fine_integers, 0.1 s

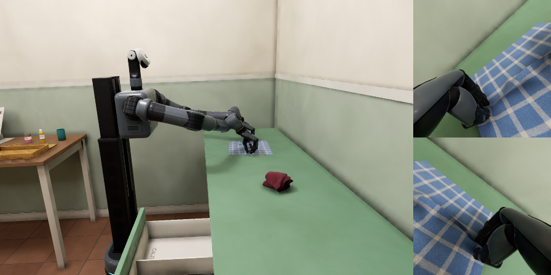R 685 42 815, -1 1 -100, 100 -9 -1, 6, tips 17 26 123, 24 50 124, 6 47 124, -13 41 67. L 707 278 815, 0 0 -100, -100 8 0, 0, tips 16 -31 122, 24 -47 123, 6 -45 122, -13 -40 64. Base. Camera 438 -1534 1338, -1 97 -26, 100 0 -4
68485,4208,81546,-23024,-21138,-49,579,1689,2608,12287,2374,4990,12375,560,4685,12360,-1313,4053,6691,70679,27817,81523,-21326,23049,51,0,1638,-3135,12226,2350,-4730,12345,560,-4507,12227,-1317,-4044,6427,0,0,0

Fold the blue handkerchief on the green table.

68566,4147,80465,-23021,-21099,97,0,1835,4520,11838,2272,4068,12126,560,4324,12055,-1313,4053,6393,70878,27920,80364,-21350,23058,96,0,1843,-4878,11705,2251,-3930,12046,560,-3950,11941,-1317,-4043,6137,10,0,-2
